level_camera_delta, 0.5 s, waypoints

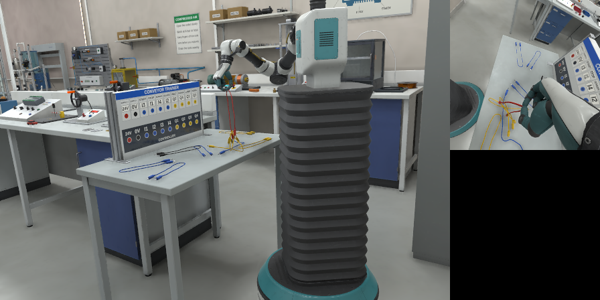R 2 179 1890, 28 96 0, -81 24 -54, 0, tips 18 37 107, 19 50 108, 6 45 63, -10 43 56, -22 41 51. Base. Camera 1256, -1 25 97, 100 6 0

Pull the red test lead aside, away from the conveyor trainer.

R500500500500500500501t501512493i502490492m500500500r500500500l500500500 B500500500
